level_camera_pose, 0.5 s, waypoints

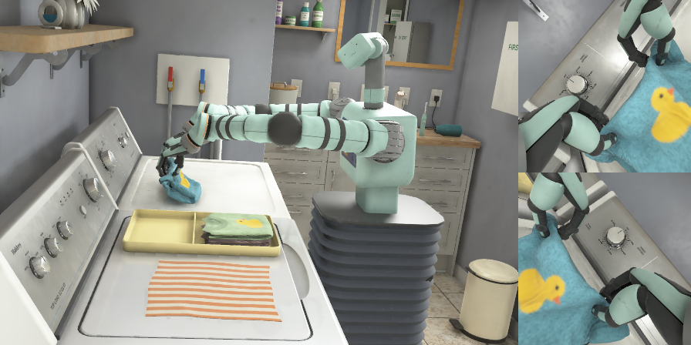R -252 465 1759, -8 100 -3, -94 -8 -33, 4, tips 15 33 103, 18 50 105, 4 49 104. L -236 465 1620, -8 100 2, 98 9 -15, 6, tips 14 -32 103, 18 -50 105, 3 -51 104. Base. Camera 529, 2 26 97, 100 -8 0
R437616690492600497406492467004t500500500i500500500m500500500 L441616655492600502598509485006t500500500i500500500m500500500 B500500500

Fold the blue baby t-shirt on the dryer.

R441608690488599495406487467000t500511496i499491497m500497499 L445608655488599502598513485000t501489496i499508497m500503499
